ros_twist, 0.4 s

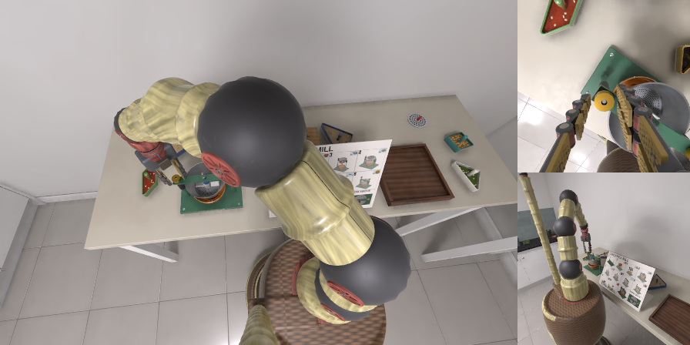R 394 465 182, 0 -1 -100, 63 -78 0, 39. Camera 39 194 873, 46 -3 -89, -5 -100 0

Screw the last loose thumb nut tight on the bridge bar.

twist: {linear: {x: 0.000, y: 0.000, z: 0.000}, angular: {x: 0.00, y: 0.00, z: 0.00}}
gripper: {position: 0.000}
